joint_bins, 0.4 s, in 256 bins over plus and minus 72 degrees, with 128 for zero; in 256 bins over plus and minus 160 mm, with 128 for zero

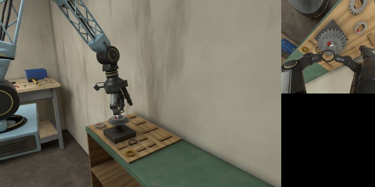R joints -8 12 -3 134 -14 28 -36, 536 11 154, 13 -11 -99, 61 80 -1, 34, tips 0 -30 158, 30 103 172, 0 28 159, -30 110 169. Torso joints 543. Camera 206 -837 505, 45 85 -28, 88 -47 -2

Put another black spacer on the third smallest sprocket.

124 129 128 129 124 126 136 33 128 128 128 128 128 128 128 128 128 128 128 128 128
